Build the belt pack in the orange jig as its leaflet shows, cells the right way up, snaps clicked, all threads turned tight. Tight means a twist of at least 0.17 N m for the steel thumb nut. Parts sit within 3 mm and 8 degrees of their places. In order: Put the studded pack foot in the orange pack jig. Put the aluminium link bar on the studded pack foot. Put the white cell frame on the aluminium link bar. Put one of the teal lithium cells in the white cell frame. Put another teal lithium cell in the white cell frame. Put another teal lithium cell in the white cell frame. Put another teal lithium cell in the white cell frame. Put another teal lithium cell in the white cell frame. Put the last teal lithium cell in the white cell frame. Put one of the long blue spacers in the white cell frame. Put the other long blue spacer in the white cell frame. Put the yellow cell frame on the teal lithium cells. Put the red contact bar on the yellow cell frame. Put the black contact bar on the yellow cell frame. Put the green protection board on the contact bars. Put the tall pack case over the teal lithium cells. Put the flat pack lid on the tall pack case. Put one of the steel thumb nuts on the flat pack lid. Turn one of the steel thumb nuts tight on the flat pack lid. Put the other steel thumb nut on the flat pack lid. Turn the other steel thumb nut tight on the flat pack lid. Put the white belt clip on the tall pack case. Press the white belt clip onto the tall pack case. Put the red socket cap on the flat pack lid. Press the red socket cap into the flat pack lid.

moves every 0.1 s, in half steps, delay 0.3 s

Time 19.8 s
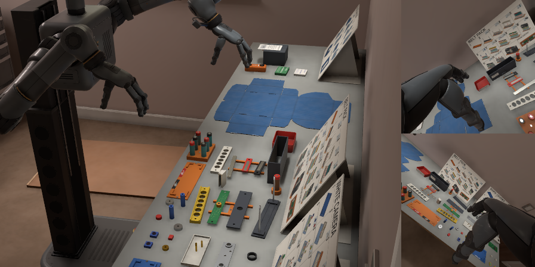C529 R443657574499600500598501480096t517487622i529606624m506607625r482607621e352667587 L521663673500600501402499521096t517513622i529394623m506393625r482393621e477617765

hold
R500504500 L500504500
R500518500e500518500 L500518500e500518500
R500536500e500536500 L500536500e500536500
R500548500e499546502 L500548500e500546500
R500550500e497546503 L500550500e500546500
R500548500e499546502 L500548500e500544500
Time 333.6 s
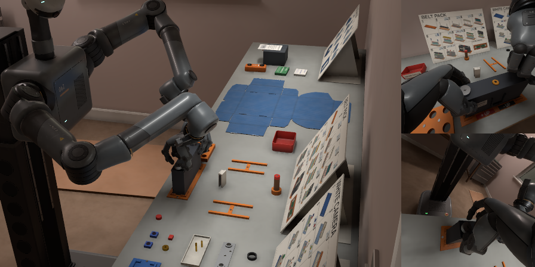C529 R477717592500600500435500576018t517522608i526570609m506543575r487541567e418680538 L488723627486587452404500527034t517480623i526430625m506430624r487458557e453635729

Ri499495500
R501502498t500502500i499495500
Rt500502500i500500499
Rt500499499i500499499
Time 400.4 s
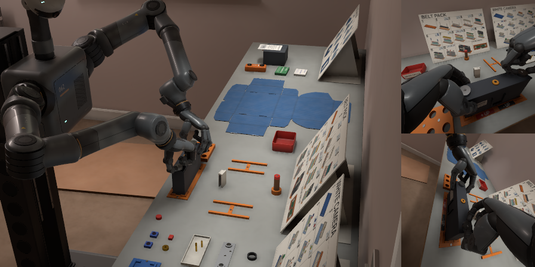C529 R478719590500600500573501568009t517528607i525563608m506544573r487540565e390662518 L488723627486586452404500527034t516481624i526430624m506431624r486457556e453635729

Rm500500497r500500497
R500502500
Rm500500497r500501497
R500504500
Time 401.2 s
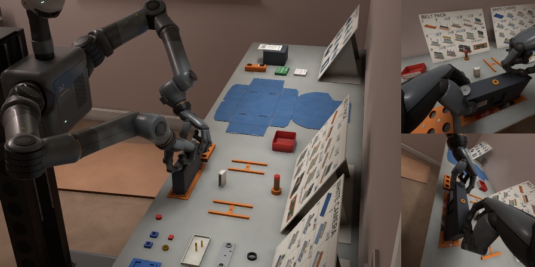C529 R478719590500600500572500569009t517528607i525563609m506544566r487541558e390662518 L488723627486586452404500527034t516481624i526430624m506430624r486457556e453635729

R498504496502558501500t505520491i499480489
R498504496500564500500i498479488
R498504496500568500500t508520490
R500502497500564500500
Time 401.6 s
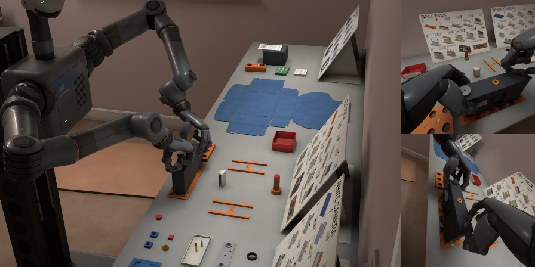C529 R477719590500600501586500552009t514529607i525563609m506545564r486543556e389663517 L488723627486586452404500527034t516481624i526430624m506430624r486457556e453635729

R500502497500542500500
Re506502502
hold
hold
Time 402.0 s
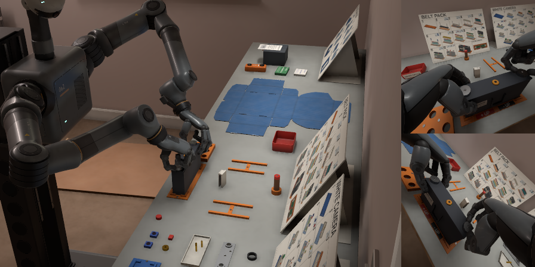C529 R477719590500600501600500510007t510530607i525561609m506545564r486543556e391669519 L488723627486586452404500527034t516481624i526430624m506430624r486457556e453635729

Rt512520490
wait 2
Rt507511496i499489494
R500502497t500500499i500499500
Rt500499500i500501500 Lt504468490m500517493
R500500497t500498500i500502500
R500498497t500497500i500502500
R500494500500502500500t500496500i500503500
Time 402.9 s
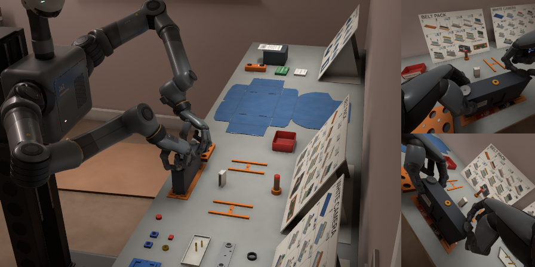C529 R477719590500600501600500507007t509530607i525562609m506545564r486543556e392669519 L488723627486586452404500527034t516481623i526430624m506430624r486457556e454634729

R500490500t503494500i501508499m500499504r500499504
R500486500t506496500m500500506r500499505
R500482500t506497501i500504500m500500506r500499505
R500480500t504499501m500500506r500499505
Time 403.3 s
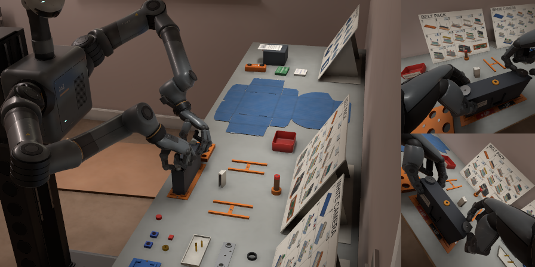C529 R477718590500600500600500506013t510526607i526565609m506545564r486543556e392668519 L488723627486586452404500527034t517481623i526430624m506431624r486457556e454634729

R503474500i500499500m500500505r500499505
R503468500t501500500m500499504r500499504
R500466500t501500500
R498472499m500500501r500500501
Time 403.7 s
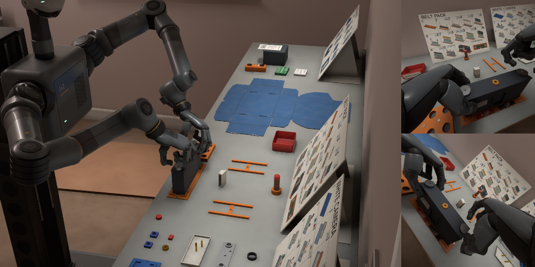C529 R477714590500600500600500506019t516522608i526571609m506544572r487541563e392667519 L488723627486586452404500527034t517481623i526430624m506431624r486457556e454634729

R500490500
R500508500
hold
R500506500
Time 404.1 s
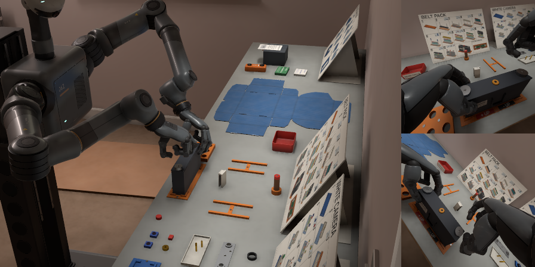C529 R477708589500600500600500506018t517522608i526570609m506544574r487540566e392664519 L488723627486586452404500527034t517481623i526430624m506431624r486457556e454634729

hold
hold
hold
Rt500498504i500504506
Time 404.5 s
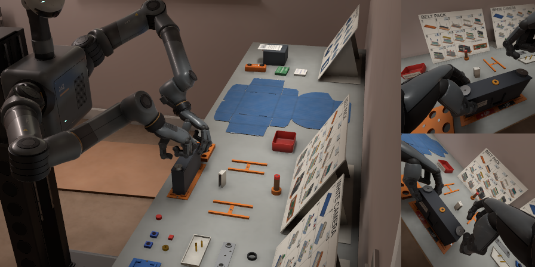C529 R477709589500600500600500506019t517522608i526570609m506544575r487540566e392664519 L488723627486586452404500527034t517481623i526430624m506431624r486457556e454634729

Rt500489512i501514514
Rt500476515i502527515
Rt500470510i502529508
Rt500476503
Ri501508499
hold
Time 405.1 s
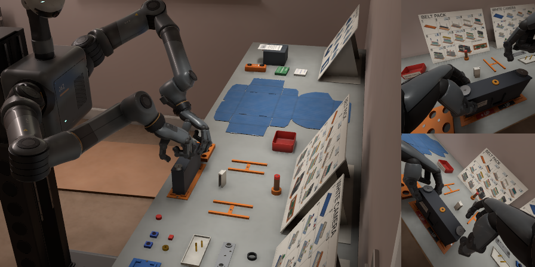C529 R477709590500600500600500506038t517511619i527586623m506544575r487540566e392664519 L488723627486586452404500527034t517481623i526430624m506431624r486457556e454634729

hold
R504488501500498500500t500502501i500498501
R509478502498494499500t500508502i499494501
R518484507497490497500t500511502i499489501
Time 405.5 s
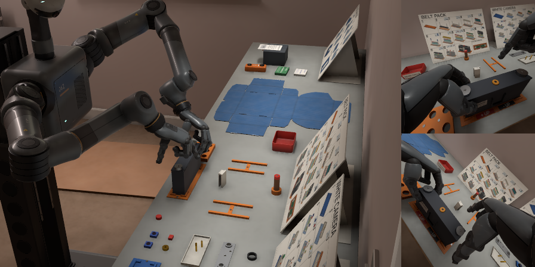C529 R477709590500600500600500506070t517488622i529605624m506544575r487540566e392664519 L488723627486586452404500527034t517481623i526430624m506431624r486457556e454634729

R526496509495484496500t500513501i499488500
R538504513494476495500i499490499
R546508517491470492500i499490500
R549510517491468492500i499488500
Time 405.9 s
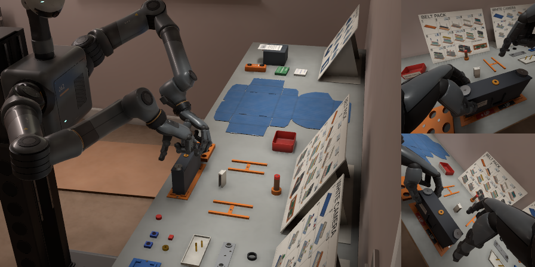C529 R478706590501600500600499509064t517491623i528599625m506544575r487540566e394664519 L488723627486586452404500527034t517481623i526430624m506431624r486457556e454634729

R549508517491468492500t500502498i499488500e531502515
R549508517492468491500t500508499i500494500e529500516
R549508519492468491500t500510500i500495500
R547510518491468492500t500511500
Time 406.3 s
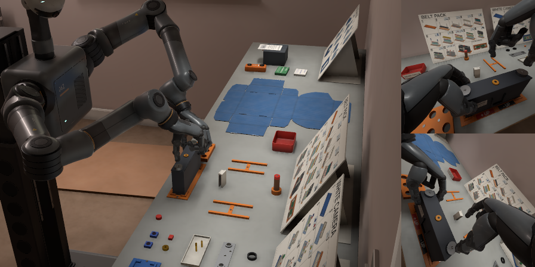C529 R488708593506600494595496530043t517504624i527583625m506544575r487540566e400666522 L488723627486586452404500527034t517481623i526430624m506431624r486457556e454634729

R549510517491468492500t500499500i500499500
R549508517494468492500t500507499i499489498m500500499r500500499
R544510516494470492500t499500500i500499500m500500501r500500501
R537514512494476492500t500505500m500500501
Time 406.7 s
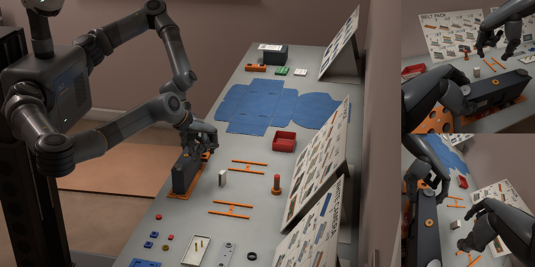C529 R499710597513599490585494553030t517513624i526574625m506544575r487540566e407666526 L488723627486586452404500527034t517481623i526430624m506431624r486457556e454634729

R526522509495484496500t500503500r500500501
R515532504497490497500i500502500
R506536502i500501500
R503524500500498500500
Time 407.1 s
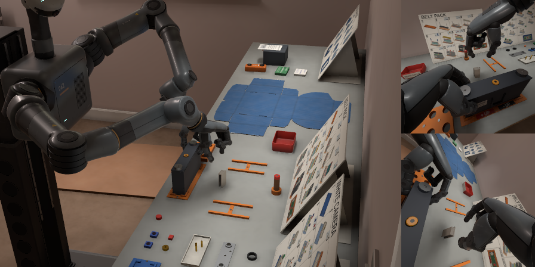C529 R508712600521597488571493570026t516516624i526571625m506544575r487540567e413667530 L488723627486586452404500527034t517481623i526430624m506431624r486457556e454634729

hold
R500500500
hold
hold
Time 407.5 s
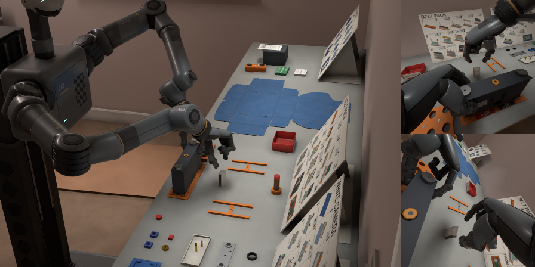C529 R510718601522597488568494573024t517519623i526573625m506544575r487540567e414670532 L488723627486586452404500527034t517481623i526430624m506431624r486457556e454634729

hold
R500516500
R500530500
R500540500
R500540500
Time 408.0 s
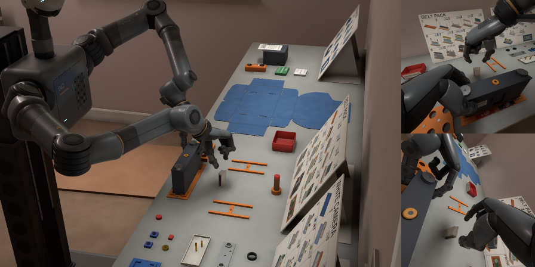C529 R510718601522597488568493573024t517519623i526573625m506544575r487540567e414670532 L488723627486586452404500527034t517481623i526430624m506431624r486457556e454634729

R500536500
R500526500
R500516500
hold
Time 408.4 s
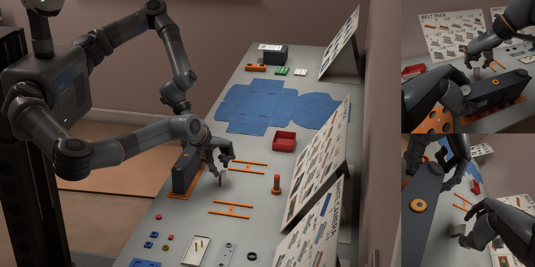C529 R510726601522597488568494573024t517519623i526573625m506544575r487540567e414673533 L488723627486586452404500527034t517481623i526430624m506431624r486457556e454634729

hold
Rt500502500i500497500
Rt500505500i500495500
Ri500495500
Rt500504500i500495500
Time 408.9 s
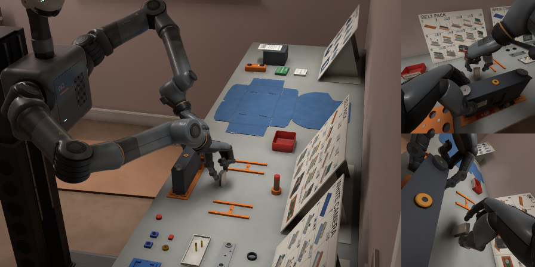C529 R510729601522597488568494573024t517519623i526573625m506544575r487540567e414675533 L488723627486586452404500527034t517481623i526430624m506431624r486457556e454634729

Rt500504500i500495500
Ri500495500
Rt500504500i500495500
Rt500504500i500494500
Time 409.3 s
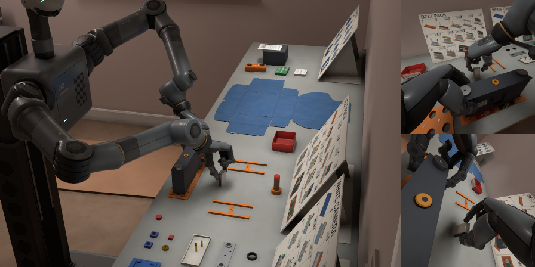C529 R510729601522597488568494573016t517523623i525568625m506544575r487540567e414675533 L488723627486586452404500527034t517481623i526430624m506431624r486457556e454634729

Rt500499500i500498500
Rt501504499i500495498m500500499r500500499
Rt501510497i499490496m500500497r500500497
Rt501514496i499488495
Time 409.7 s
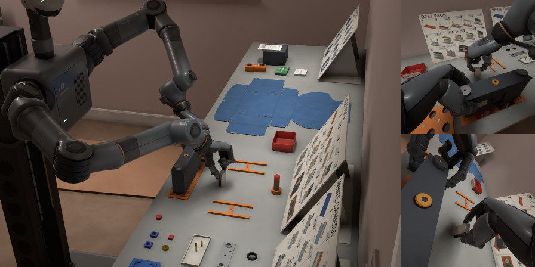C529 R510729601522597488568493573011t517526624i525563626m506544575r487540567e414675533 L488723627486586452404500527034t517481623i526430624m506431624r486457556e454634729

R500498500i499489496m500500497r500500497
R500484500t502513497i499488496m500500497r500500497
R500462500t503512497m500500497r500500497
R500438500m500500497r500500497e504464493
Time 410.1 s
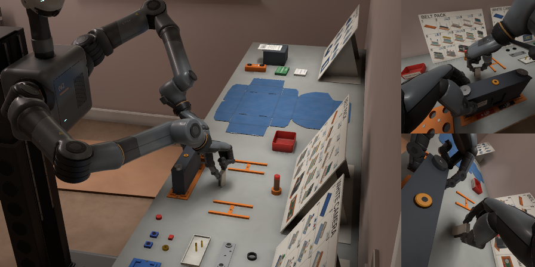C529 R510729601522597488568494573009t516527623i525561624m506544573r487541565e414675533 L488723627486586452404500527034t517481623i526430624m506431624r486457556e454634729

R500420500
R500410500m500500497r500500497
R499412502
R493430502500498500500t504512497m500500497r500501498
